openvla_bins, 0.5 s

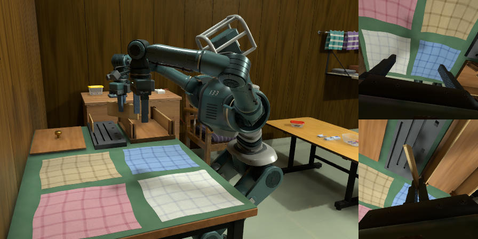R -255 -47 1315, -2 96 26, 45 -23 86, 5. L -128 -17 978, -2 96 26, -34 -25 91, 110. Base. Camera 458, 2 -96 -26

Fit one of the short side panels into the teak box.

156 127 132 130 79 115 0 128 128 128 128 128 128 255 128 128 128
